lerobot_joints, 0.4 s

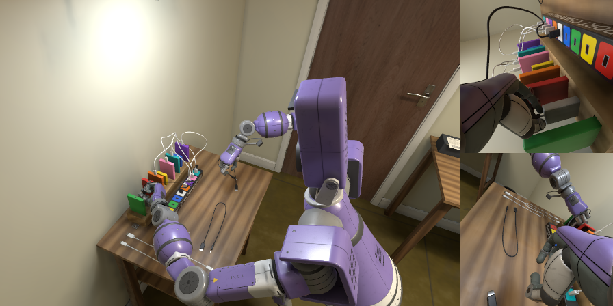R joints 100 75 -85 102 115 -53 -57, 462 -273 119, 2 3 -100, 34 94 4, 10, tips 17 30 106, 18 65 108, 6 43 74, -10 40 66. L joints 88 25 -75 72 21 -8 -28, 722 6 132, 93 -3 -37, -1 99 -10, 6, tips 17 -38 123, 23 -62 125, 6 -55 123, -10 -40 66. Torso joints 400. Base. Camera 177 598 1049, 24 -71 -66, -92 -38 8
{"right_j1.pos": 100.0, "right_j2.pos": 75.1, "right_j3.pos": -84.6, "right_j4.pos": 102.0, "right_j5.pos": 115.1, "right_j6.pos": -52.6, "right_j7.pos": -56.9, "right_grip.pos": 10, "right_thumb_x.pos": 17.4, "right_thumb_y.pos": 29.6, "right_thumb_z.pos": 106.1, "right_index_x.pos": 17.8, "right_index_y.pos": 64.8, "right_index_z.pos": 107.7, "right_middle_x.pos": 6.2, "right_middle_y.pos": 43.4, "right_middle_z.pos": 74.1, "right_ring_x.pos": -9.9, "right_ring_y.pos": 40.4, "right_ring_z.pos": 65.6, "left_j1.pos": 88.0, "left_j2.pos": 25.4, "left_j3.pos": -75.4, "left_j4.pos": 72.5, "left_j5.pos": 20.9, "left_j6.pos": -8.1, "left_j7.pos": -27.9, "left_grip.pos": 6, "left_thumb_x.pos": 17.1, "left_thumb_y.pos": -37.6, "left_thumb_z.pos": 123.2, "left_index_x.pos": 23.5, "left_index_y.pos": -61.5, "left_index_z.pos": 125.0, "left_middle_x.pos": 6.0, "left_middle_y.pos": -54.6, "left_middle_z.pos": 123.4, "left_ring_x.pos": -9.9, "left_ring_y.pos": -40.2, "left_ring_z.pos": 65.7, "t1.pos": 400.1, "forward.pos": 0.0, "left.pos": 0.0, "turn_left.pos": 0.0}

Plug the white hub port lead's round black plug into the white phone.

{"right_j1.pos": 100.0, "right_j2.pos": 75.0, "right_j3.pos": -84.6, "right_j4.pos": 101.9, "right_j5.pos": 115.1, "right_j6.pos": -52.6, "right_j7.pos": -56.9, "right_grip.pos": 10, "right_thumb_x.pos": 17.5, "right_thumb_y.pos": 29.4, "right_thumb_z.pos": 106.4, "right_index_x.pos": 17.9, "right_index_y.pos": 65.1, "right_index_z.pos": 107.7, "right_middle_x.pos": 6.2, "right_middle_y.pos": 43.6, "right_middle_z.pos": 73.8, "right_ring_x.pos": -9.9, "right_ring_y.pos": 41.0, "right_ring_z.pos": 64.9, "left_j1.pos": 91.9, "left_j2.pos": 26.1, "left_j3.pos": -79.1, "left_j4.pos": 74.1, "left_j5.pos": 23.1, "left_j6.pos": -9.7, "left_j7.pos": -27.7, "left_grip.pos": 50, "left_thumb_x.pos": 18.4, "left_thumb_y.pos": -8.6, "left_thumb_z.pos": 125.0, "left_index_x.pos": 23.5, "left_index_y.pos": -62.5, "left_index_z.pos": 125.0, "left_middle_x.pos": 7.1, "left_middle_y.pos": -83.2, "left_middle_z.pos": 126.2, "left_ring_x.pos": -9.9, "left_ring_y.pos": -40.5, "left_ring_z.pos": 65.0, "t1.pos": 400.0, "forward.pos": 0.0, "left.pos": 0.0, "turn_left.pos": 0.0}
